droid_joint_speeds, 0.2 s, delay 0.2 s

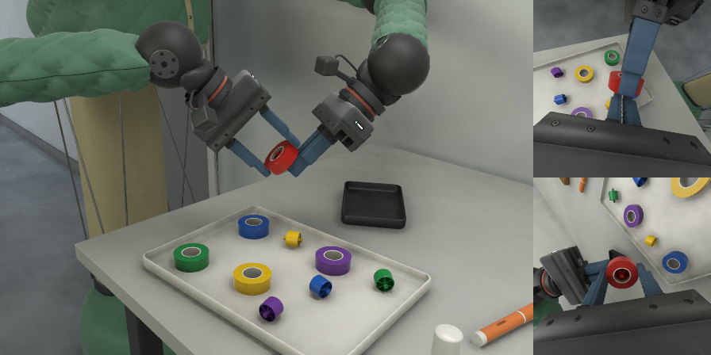R joints 33 60 -41 114 -107 52 -101, 755 -286 153, 45 55 -71, -46 -54 -71, 51. L joints 78 7 -94 69 125 -67 99, 773 -265 133, -45 -55 -71, -77 64 -1, 5. Torso joints 747. Camera 1197 -813 392, -61 70 -37, 75 66 0

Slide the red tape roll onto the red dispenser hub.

[0.01, -0.01, 0.00, 0.00, -0.01, 0.01, 0.00, 0.63, 0.00, 0.00, 0.00, 0.00, 0.00, 0.00, 0.00, 1.00, 0.000]
